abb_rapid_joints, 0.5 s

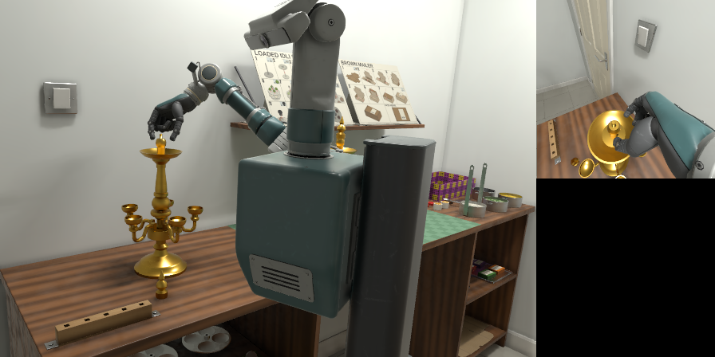R joints 91 50 -51 62 100 -90 8, 622 -272 386, -18 47 -87, 95 32 -3, 27, tips 15 18 125, 15 76 125, 6 44 74, -10 40 66, -21 39 60. Torso joints 680. Base. Camera -235 632 534, 48 -85 -21, -86 -50 5
MoveAbsJ [90.7,49.7,-50.6,62.4,99.9,-90.4,8.3], vmax, fine, tool0;
g_MoveTo 27.4;
Set_thumb [15.3,17.6,124.6];
Set_index [15.5,76.3,125.1];
Set_middle [6.0,43.5,74.1];
Set_ring [-9.5,40.5,65.6];
Set_little [-21.0,38.8,59.8];
Set_torso [679.7];
Set_base [0.0,0.0,0.0];

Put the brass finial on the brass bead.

MoveAbsJ [92.8,48.3,-50.5,57.3,99.1,-92.4,5.4], vmax, fine, tool0;
g_MoveTo 27.3;
Set_thumb [15.2,17.1,124.1];
Set_index [15.4,76.4,125.1];
Set_middle [6.5,44.0,73.8];
Set_ring [-9.6,40.7,65.6];
Set_little [-20.7,38.7,59.8];
